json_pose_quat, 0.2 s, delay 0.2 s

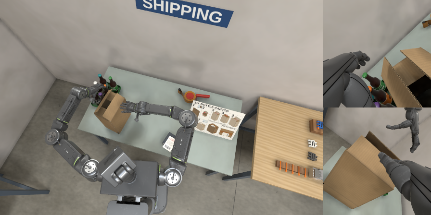R 483 85 1151, 2 5 -100, 41 91 5, 24, tips 47 87 63, 23 119 84, 4 129 86, -15 122 81, -33 103 71. L 600 329 1165, -4 -10 -99, -92 38 -1, 81, tips 13 31 89, 18 -110 90, 3 -110 91, -11 -111 88, -26 -105 69. Base. Camera -2 -151 2370, 40 2 -91, 6 -100 0
{"right": {"position": [0.483, 0.085, 1.151], "rotation": [0.006, 0.209, 0.978, 0.025], "gripper": 0.024, "thumb": [0.047, 0.087, 0.063], "index": [0.023, 0.119, 0.084], "middle": [0.004, 0.129, 0.086], "ring": [-0.015, 0.122, 0.081], "little": [-0.033, 0.103, 0.071]}, "left": {"position": [0.600, 0.329, 1.165], "rotation": [0.044, 0.555, -0.830, 0.033], "gripper": 0.081, "thumb": [0.013, 0.031, 0.089], "index": [0.018, -0.110, 0.090], "middle": [0.003, -0.110, 0.091], "ring": [-0.011, -0.111, 0.088], "little": [-0.026, -0.105, 0.069]}, "base": [0.000, 0.000, 0.000]}

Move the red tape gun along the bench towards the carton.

{"right": {"position": [0.486, 0.083, 1.150], "rotation": [0.005, 0.209, 0.977, 0.026], "index": [0.023, 0.121, 0.081], "ring": [-0.015, 0.124, 0.080]}, "left": {"position": [0.602, 0.327, 1.164], "rotation": [0.044, 0.555, -0.830, 0.032], "middle": [0.003, -0.110, 0.090], "little": [-0.026, -0.106, 0.069]}, "base": [0.020, -0.017, -0.127]}
